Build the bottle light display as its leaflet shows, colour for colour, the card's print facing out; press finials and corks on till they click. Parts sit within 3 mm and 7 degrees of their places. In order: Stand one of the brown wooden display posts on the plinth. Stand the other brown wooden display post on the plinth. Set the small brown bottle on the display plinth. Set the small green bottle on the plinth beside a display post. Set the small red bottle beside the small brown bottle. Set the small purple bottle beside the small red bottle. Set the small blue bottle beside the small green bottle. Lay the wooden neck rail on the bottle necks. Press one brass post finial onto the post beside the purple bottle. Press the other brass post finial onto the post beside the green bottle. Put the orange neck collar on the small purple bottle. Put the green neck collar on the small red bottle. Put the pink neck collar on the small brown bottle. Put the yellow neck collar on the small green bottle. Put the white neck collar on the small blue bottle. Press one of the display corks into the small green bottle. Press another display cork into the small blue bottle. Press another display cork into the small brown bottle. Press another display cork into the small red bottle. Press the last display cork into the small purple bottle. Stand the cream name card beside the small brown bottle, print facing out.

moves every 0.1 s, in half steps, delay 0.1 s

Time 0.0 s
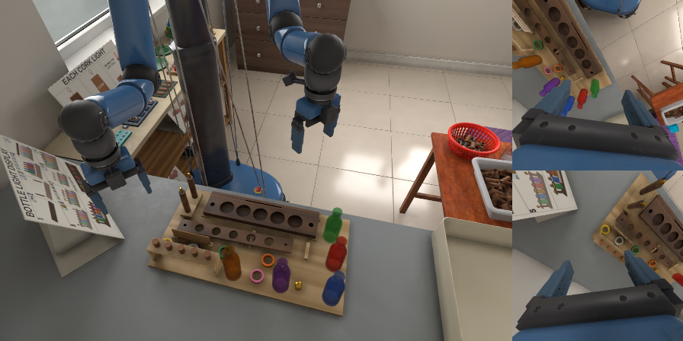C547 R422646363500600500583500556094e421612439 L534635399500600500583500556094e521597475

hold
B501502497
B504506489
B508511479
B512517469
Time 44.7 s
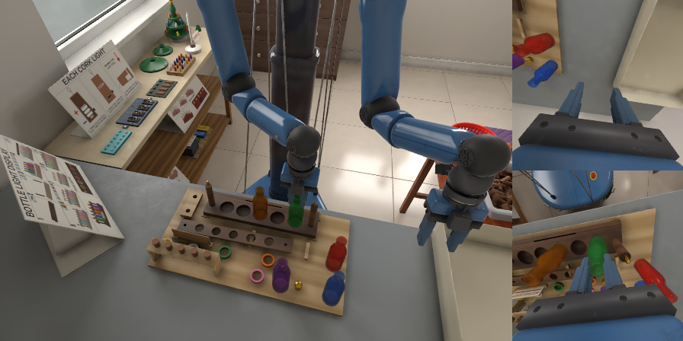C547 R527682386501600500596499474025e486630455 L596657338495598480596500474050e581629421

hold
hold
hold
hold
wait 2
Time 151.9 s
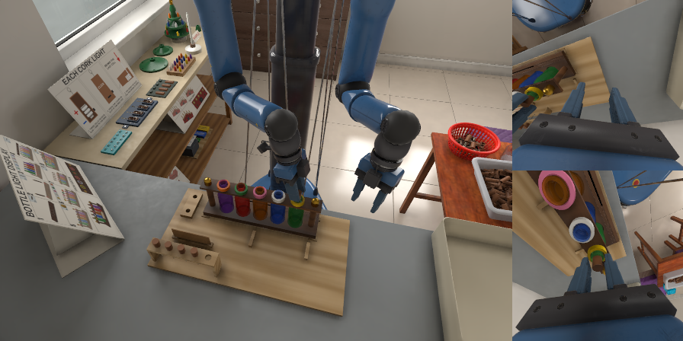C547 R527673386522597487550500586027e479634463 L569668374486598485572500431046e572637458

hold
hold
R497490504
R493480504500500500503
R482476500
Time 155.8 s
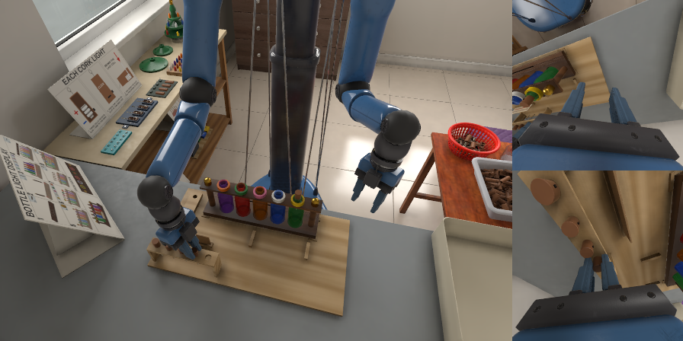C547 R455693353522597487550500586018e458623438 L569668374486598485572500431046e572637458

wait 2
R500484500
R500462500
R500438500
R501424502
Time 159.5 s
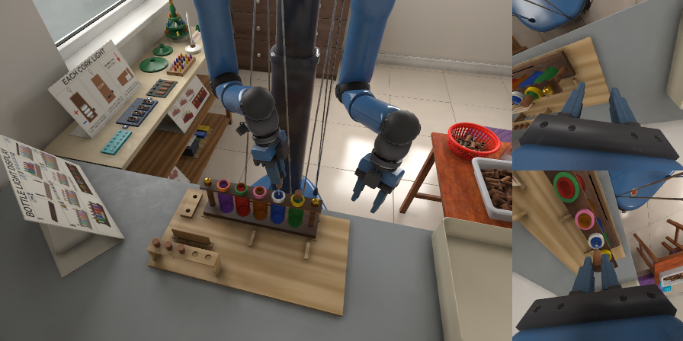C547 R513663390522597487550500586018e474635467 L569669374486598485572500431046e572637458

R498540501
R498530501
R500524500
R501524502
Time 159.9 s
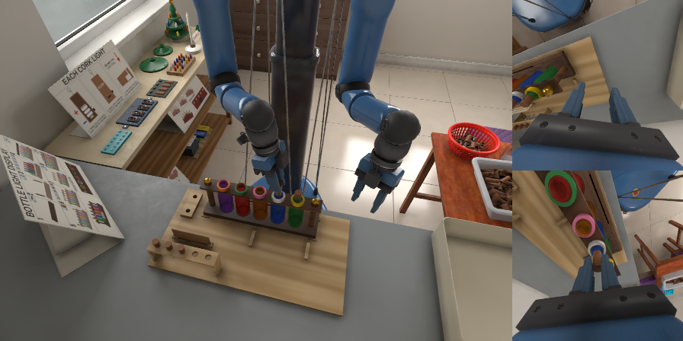C547 R513670390522597487550500586018e474635469 L569668374486598485572500431046e572637458

R501524502
R500524500
R500522500
R499524503
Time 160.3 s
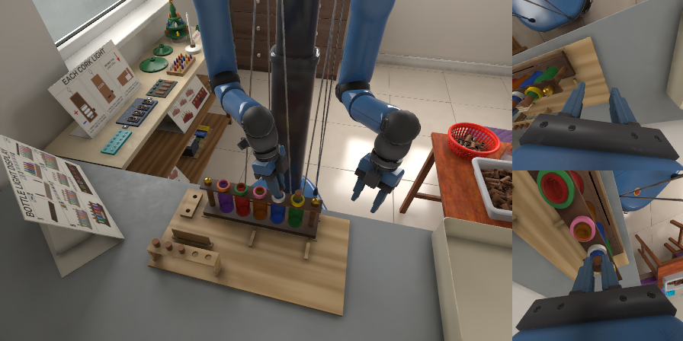C547 R513673390523596486550500586018e473635470 L569668374486598485572500431046e572636458

R498524501
hold
R500512500
R500504500
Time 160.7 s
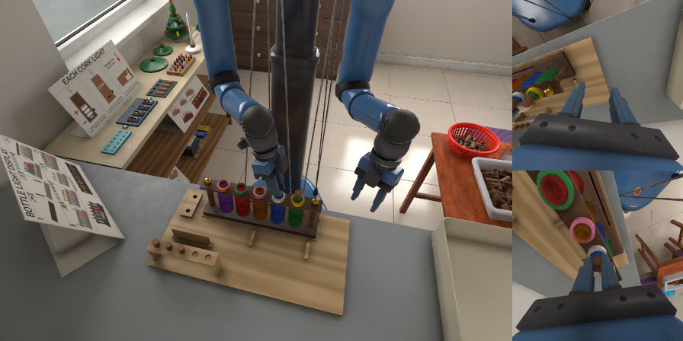C547 R513674390523596487550500586018e473635470 L569669374486598485572500431046e572637458

R500502500
R500502500500500500500
hold
hold
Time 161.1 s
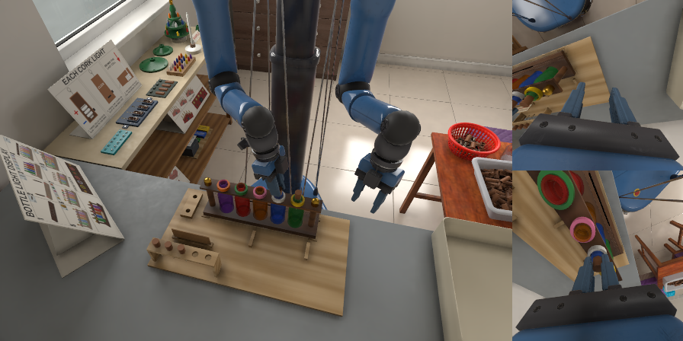C547 R513673390522597487550500586018e473635470 L569668374486598485572500431046e572637458

R500502500500500500510
R500502500500500500509
hold
hold
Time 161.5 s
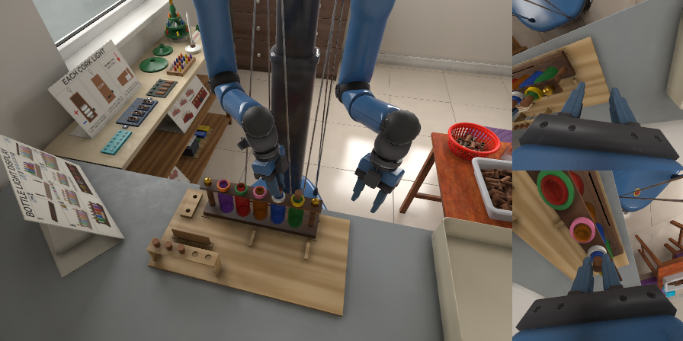C547 R513674390522597487550500586028e473635470 L569669374486598485572500431046e572637458

R500498500
hold
hold
hold
hold
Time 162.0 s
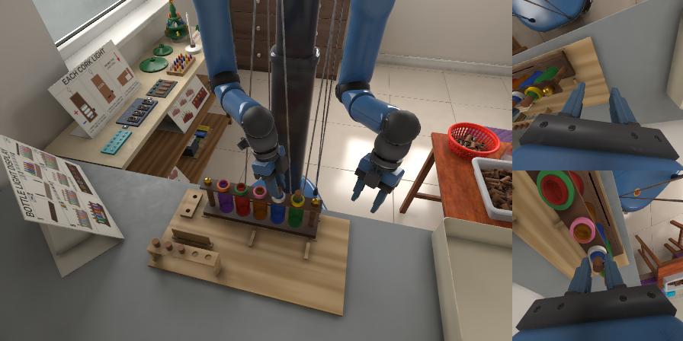C547 R513674390522597487550500586027e473635470 L569668374486598485572500431046e572637458

hold
R496484502
R488468504500500500503
R469460496
R448460487499500498500
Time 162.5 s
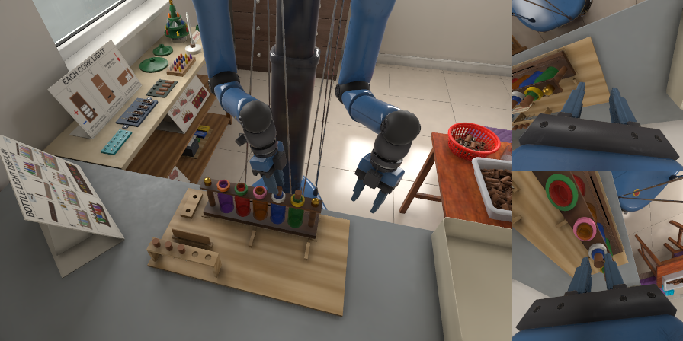C547 R510668390522597487550500586030e473635470 L569668374486598485572500431046e572637458

R426468475
R410482466499500498500
R404502460499500498500
R407518456498500496500
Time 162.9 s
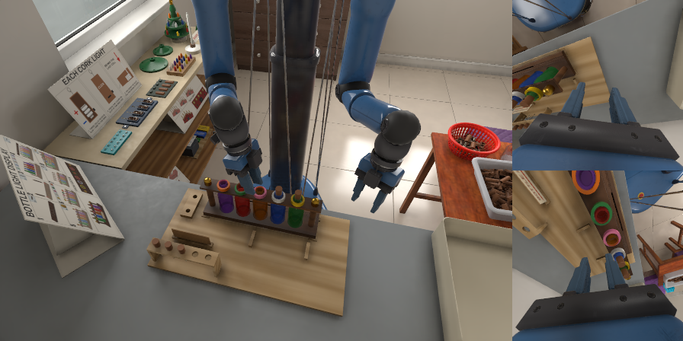C547 R491664383524596486550500587030e470635466 L569668374486598485572500431046e572637458

R411528454498500496500
R413534455496500497500
R415538454496500497500
R415540454
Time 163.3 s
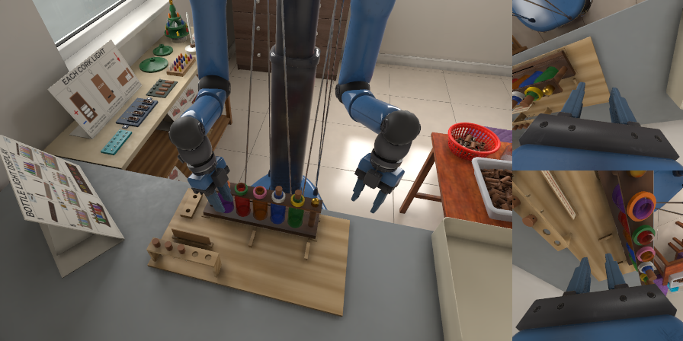C547 R472671373528595484550500587030e465633459 L569668374486598485572500431046e572637458

R412540453497500499500
R414540452
R418540455499502498500
R428536461
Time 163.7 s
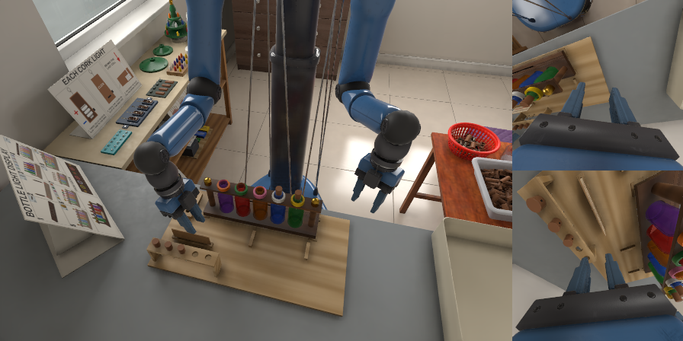C547 R453680362530594484550499587030e458629449 L569668374486598485572500431046e572637458

R446526470498500501500
R465518480
R480512488
R492506493
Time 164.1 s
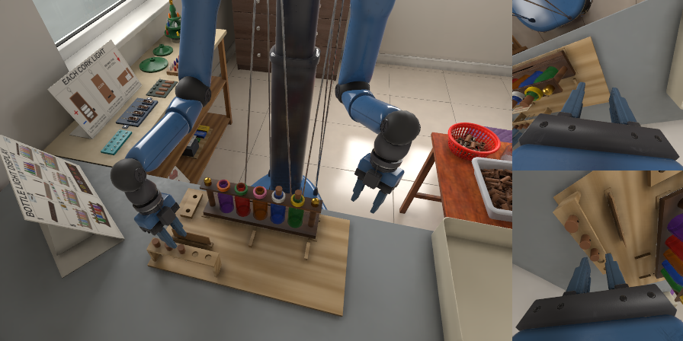C547 R444685358530594483550500587030e453625443 L569669374486598485572500431046e572637458

R496502497
hold
hold
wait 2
R505516497
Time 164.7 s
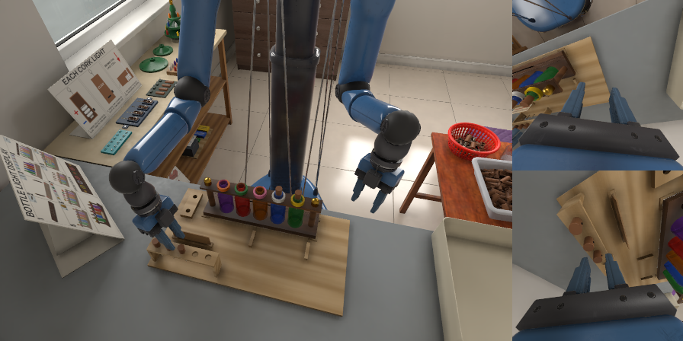C547 R443685357529594483550500587030e453625442 L569669374486598485572500431046e572637458

R508530494
R508530494
R507524496500500500470
R505516497
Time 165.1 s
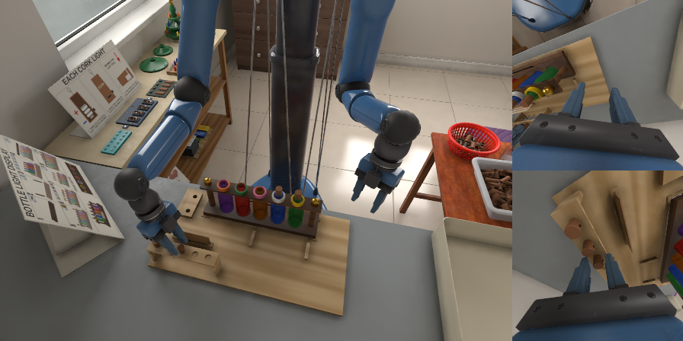C547 R445692356529594483550500587030e454624441 L569669374486598485572500431046e572637458

R504510498
hold
hold
hold
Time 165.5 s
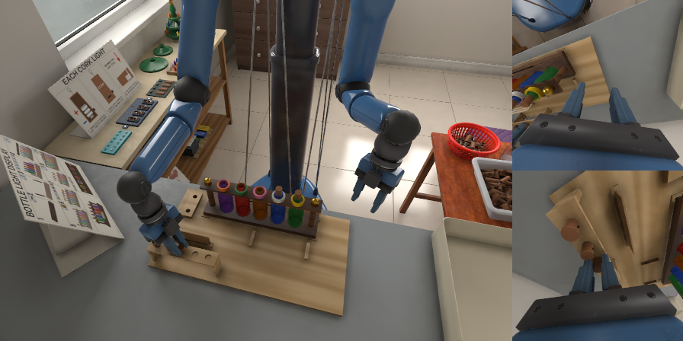C547 R446693356529594483550500587018e454624440 L569669374486598485572500431046e572637458

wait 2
R500482500
R500462500
R500440500
R501426502
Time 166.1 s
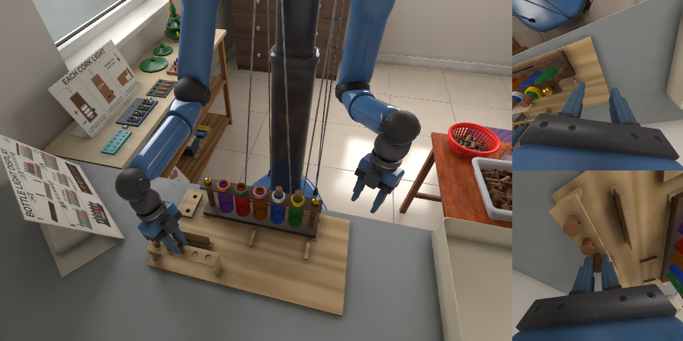C547 R445687356529594483550500587018e454625441 L569669374486598485572500431046e572637458

R502426504
R505432506
R515434517
R530434532
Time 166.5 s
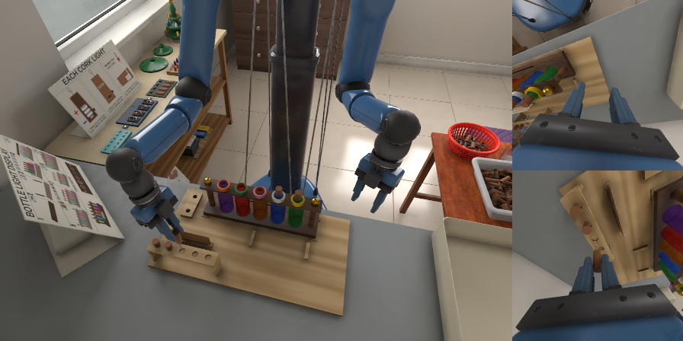C547 R446671357529594483550500587018e455626443 L569669374486598485572500431046e572637458

R550444544
R568458553
R579474556
R583486556
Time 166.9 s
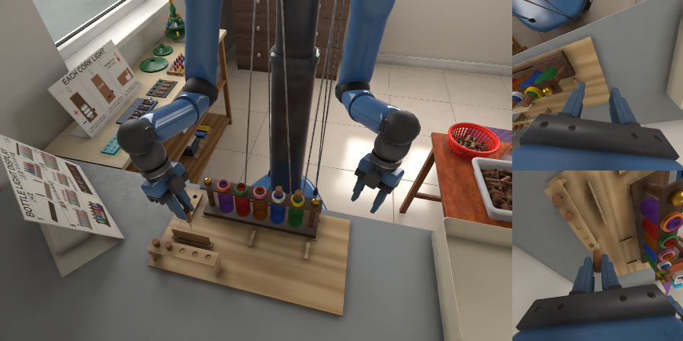C547 R458660367529594483550501586018e461631452 L569669374486598485572500431046e572637458

R586492557
R589494558
R591494558
R591494558
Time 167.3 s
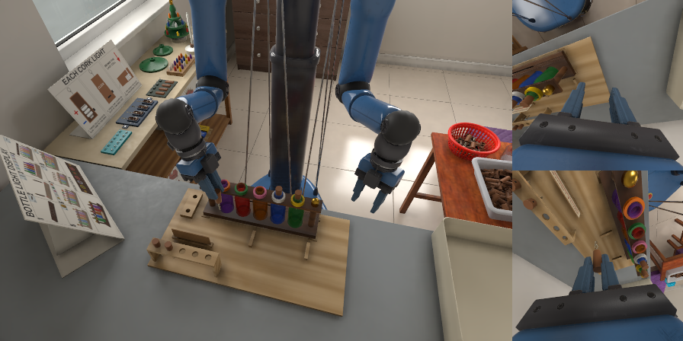C547 R477658379529594483550500586018e467634464 L569669374486598485572500431046e572637458

R588494556
R578494550
R558498537
R537500524
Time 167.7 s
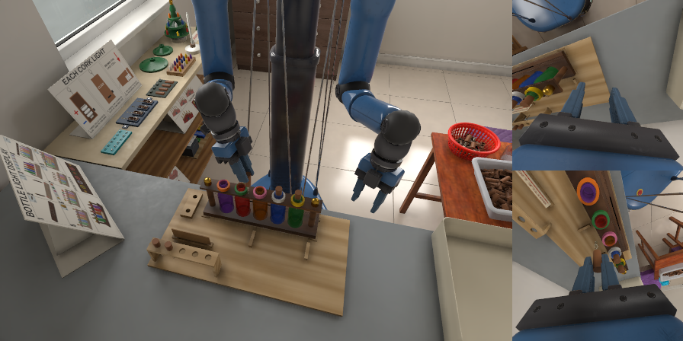C547 R495657391529594483550500586018e470636473 L569668374486598485572500431046e572637458

R523500513
R513502507
R506502503
hold
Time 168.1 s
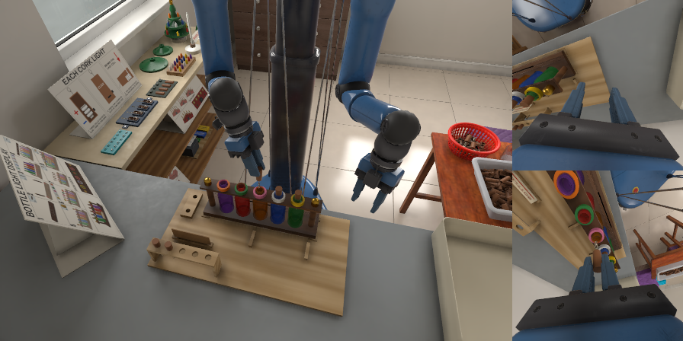C547 R500657394529594483550500587018e470636475 L569669374486598485572500431046e572637458

hold
hold
hold
R500504500
R500510500
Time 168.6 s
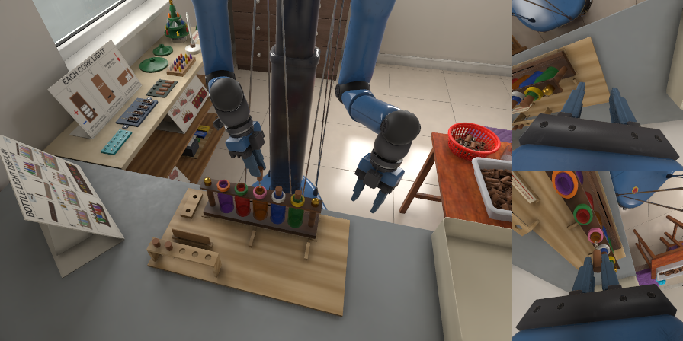C547 R500657394529594483550500587018e470636475 L569669374486598485572500431046e572637458

R500516500
R500524500
R500536500
R500542500
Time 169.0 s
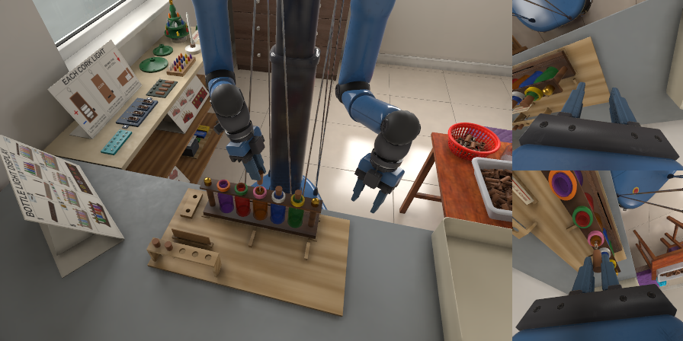C547 R500663394529594483550500587018e470636477 L569669374486598485572500431046e572637458

R500538500
R501530502
R500526500
R500524500
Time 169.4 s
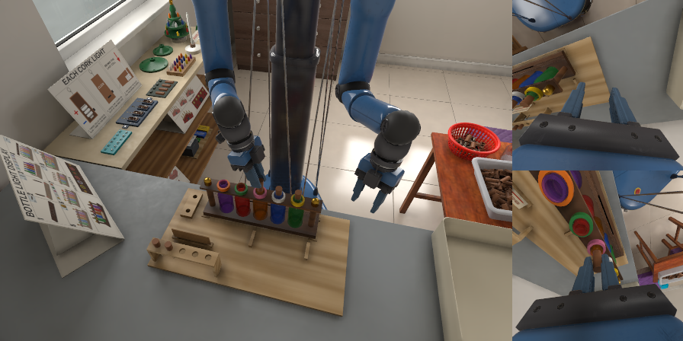C547 R500671394529594483550500587018e469636479 L569669374486598485572500431046e572637458

R500522500
R500524500
R500520500
R499526503500500500500
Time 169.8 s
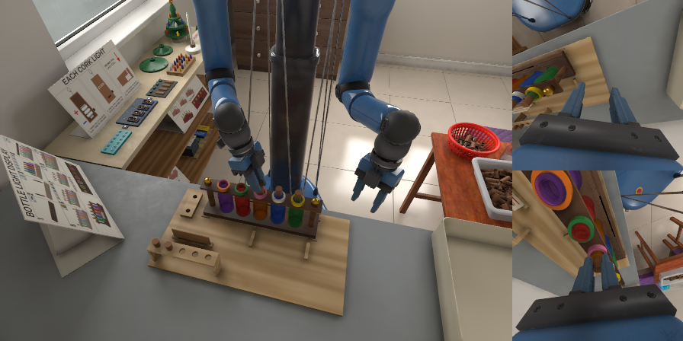C547 R500674394530594482550500587018e469636480 L569668374486598485572500431046e572636458

hold
hold
R502512499
R501504502
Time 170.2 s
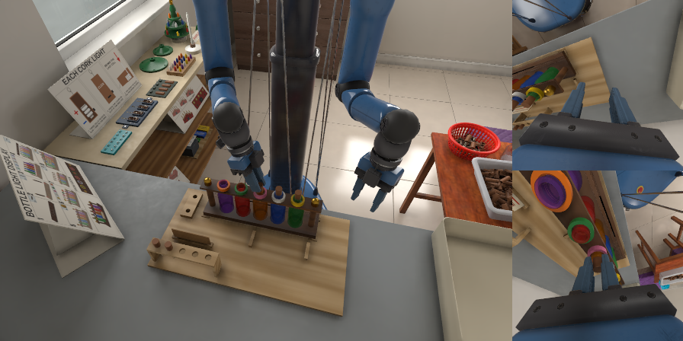C547 R500674394530594482550501587018e469636481 L569668374486598485572500431046e572637458

R502502499
hold
hold
R501502502
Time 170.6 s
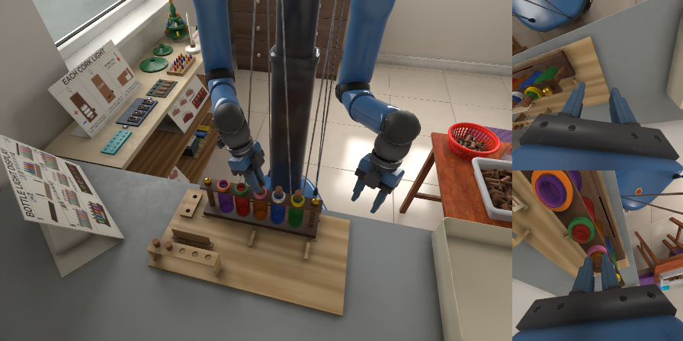C547 R500674394530594483550500587018e469637480 L569668374486598485572500431046e572637458

R500500500
hold
hold
hold
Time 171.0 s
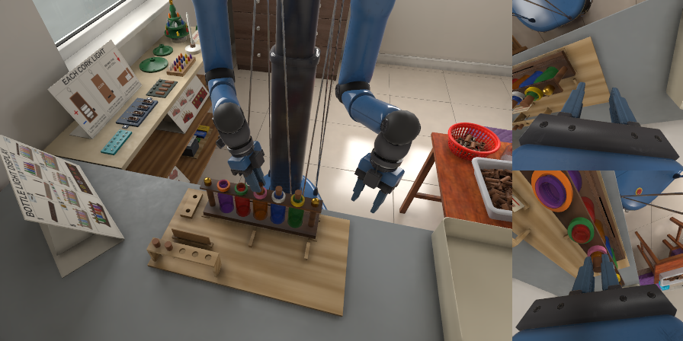C547 R500674394530594483550500587018e469637480 L569668374486598485572500431046e572637458

R500500500500500500510
R500500500500500500509
hold
hold
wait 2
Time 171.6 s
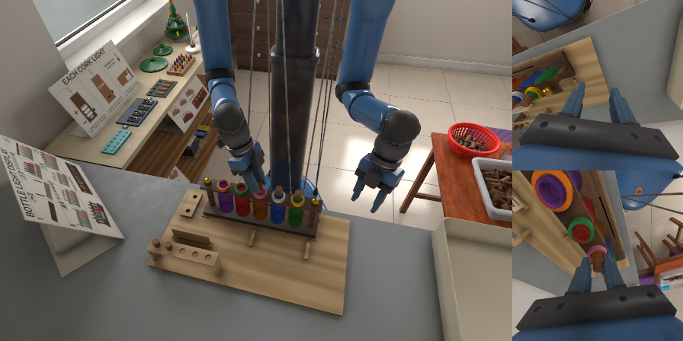C547 R500674394530594483550500587027e469637480 L569668374486598485572500431046e572637458

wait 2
R497486504
R491472505500500500503
R475464500
R461460494
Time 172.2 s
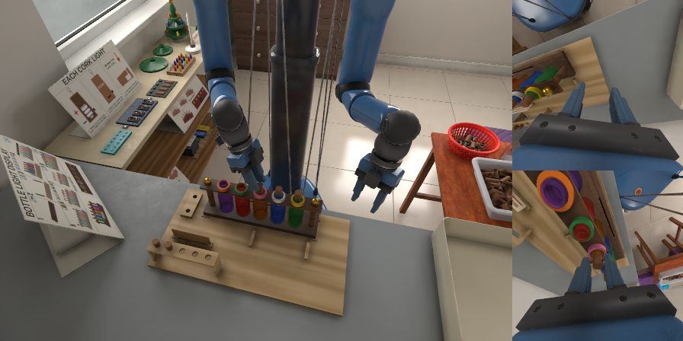C547 R498670394530594483550500587027e469636480 L569669374486598485572500431046e572637458

R443466482
R431480471
R419502461
R412518451
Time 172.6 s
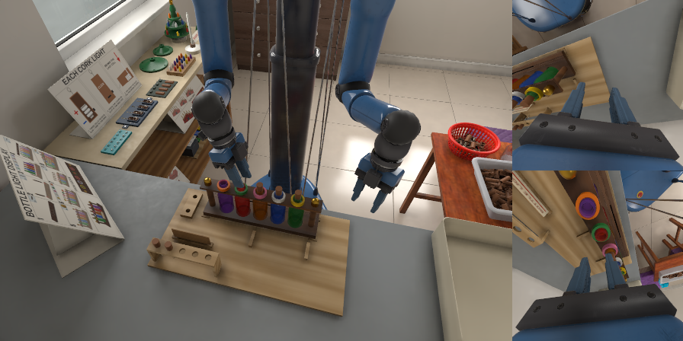C547 R485664389530594483550500587030e468636473 L569668374486598485572500431046e572637458

R411530450
R412536449
R414538448
R414538448
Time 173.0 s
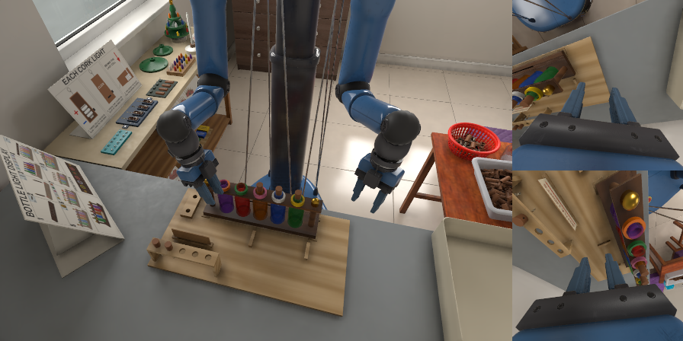C547 R465671378530594483550499587030e463634462 L569668374486598485572500431046e572637458

R414538448
R414538448
R418538450
R428534456
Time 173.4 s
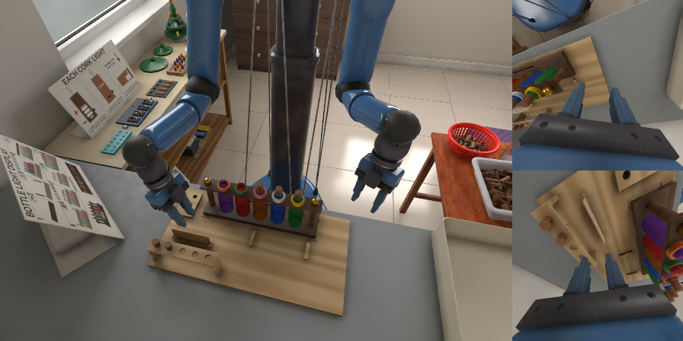C547 R446679367530594483550499587030e455629450 L569668374486598485572500431046e572637458

R447526467
R466518477
R480510488
R489506492
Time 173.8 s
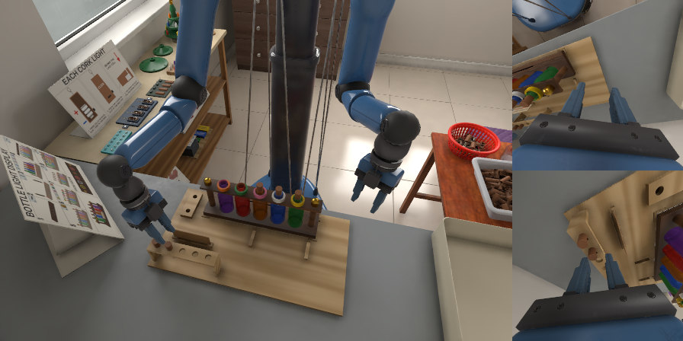C547 R435685360530594483550499587030e450625443 L569669374486598485572500431046e572637458

hold
hold
hold
hold
hold
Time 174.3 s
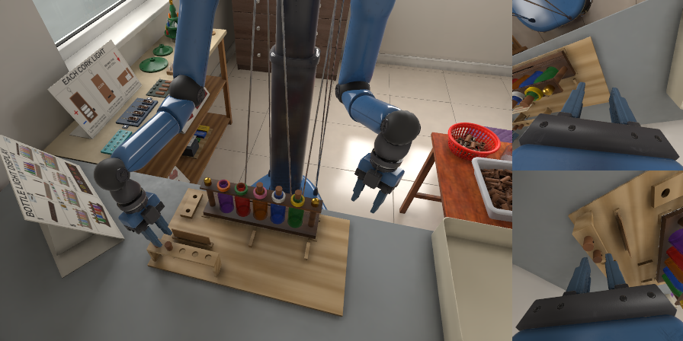C547 R434685360530594483550500587030e450624442 L569669374486598485572500431046e572637458

R503514496
R508530494
R510530493
R506524495500500500470
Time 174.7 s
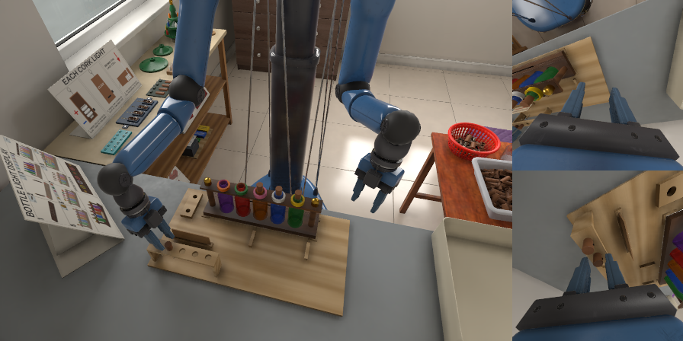C547 R436690358530594483550500587030e450624441 L569669374486598485572500431046e572637458

R505518497
R504510500
R502504499
hold
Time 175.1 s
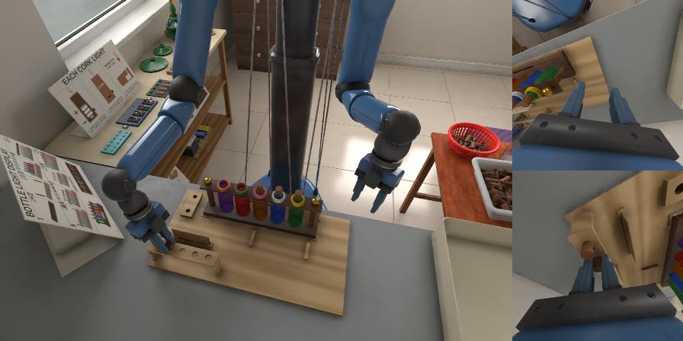C547 R436693358530594483550500587018e450623440 L569668374486598485572500431046e572637458

hold
hold
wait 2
R500484500
R500464500
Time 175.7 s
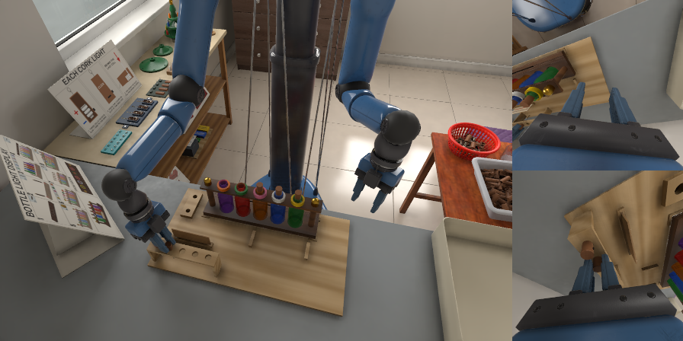C547 R436691358530594483550500587018e450624441 L569669374486598485572500431046e572637458

R500442500
R501428502
R502428504
R505436504
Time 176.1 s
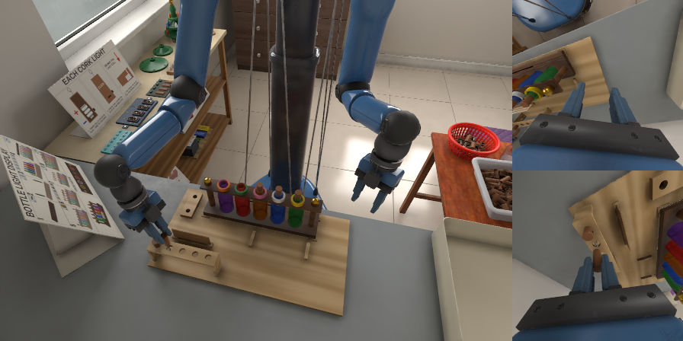C547 R437677358529594483550500587018e451624442 L569669374486598485572500431046e572637458

R514438513
R526438525
R545446539
R564458553
